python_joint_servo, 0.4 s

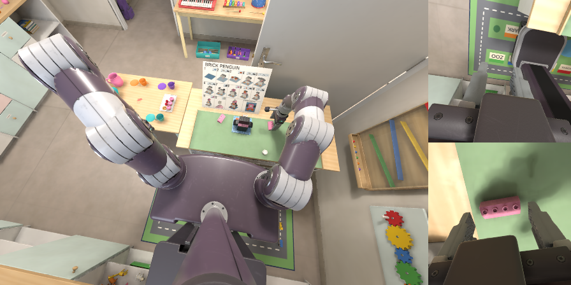R joints 14 69 24 55 0 32 69, 523 -305 52, -1 1 -100, -99 -12 0, 81. L joints 49 13 40 117 0 10 -50, 232 388 209, 0 0 -100, 0 -100 0, 36. Torso joints 845. Base. Camera -2 10 898, 36 6 -93, 16 -99 0
right.servo_j([0.250, 1.198, 0.417, 0.968, 0.008, 0.563, 1.197])
right.gripper.move(0.081)
left.servo_j([0.862, 0.230, 0.697, 2.048, -0.001, 0.169, -0.866])
left.gripper.move(0.036)
torso.move(0.845)
base.move(0.000, 0.000, 0.000)

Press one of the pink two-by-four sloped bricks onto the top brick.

right.servo_j([0.250, 1.278, 0.404, 0.912, 0.008, 0.551, 1.196])
